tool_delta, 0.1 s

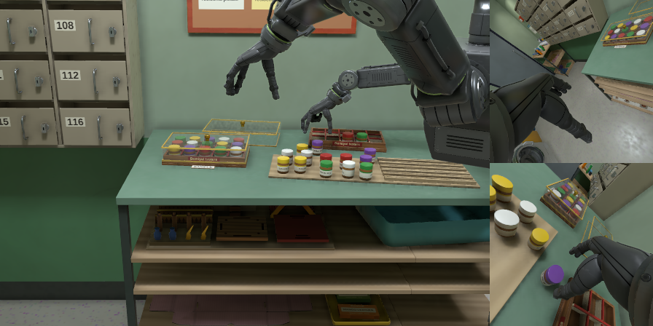R 254 495 1716, 0 100 0, -98 0 18, 73, tips 13 -2 104, 20 82 107, 5 85 105, -8 34 55, -18 33 50. L 23 231 1091, 0 100 0, 87 0 -50, 81, tips 13 10 103, 18 -89 104, 3 -90 105, -11 -90 102, -24 -88 86. Base. Camera 581, 0 34 94, 100 -1 0

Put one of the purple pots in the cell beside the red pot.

R498501507500500505481t500512500i500493499m500488500r500500500l500500499 L500500500
